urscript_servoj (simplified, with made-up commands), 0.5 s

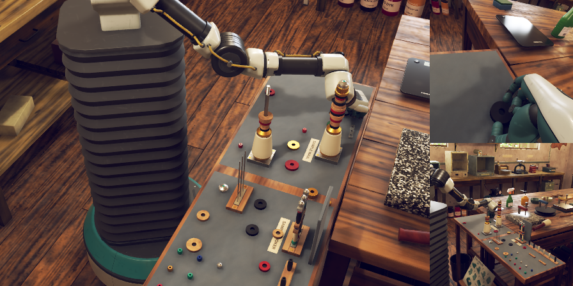R joints 41 8 46 37 -59 -24, 622 -209 856, -8 31 -95, 97 26 0, 21, tips 17 21 106, 17 71 108, 6 43 74, -10 40 66, -21 39 60. Torso joints 451. Base. Camera 24 -1412 1895, 12 73 -67, 99 -15 1
servoj([0.7148, 0.1339, 0.8004, 0.6537, -1.0323, -0.4152])
rq_move(198)
set_thumb([0.017, 0.021, 0.106])
set_index([0.017, 0.071, 0.108])
set_middle([0.006, 0.043, 0.074])
set_ring([-0.010, 0.040, 0.066])
set_little([-0.021, 0.039, 0.060])
set_torso([0.451])
set_base([0.000, 0.000, 0.0000])

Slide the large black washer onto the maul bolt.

servoj([0.6849, 0.1360, 0.9069, 0.6302, -1.0959, -0.3647])
rq_move(210)
set_thumb([0.016, 0.024, 0.106])
set_index([0.017, 0.066, 0.106])
set_middle([0.006, 0.043, 0.071])
set_ring([-0.010, 0.040, 0.063])
set_little([-0.021, 0.039, 0.057])
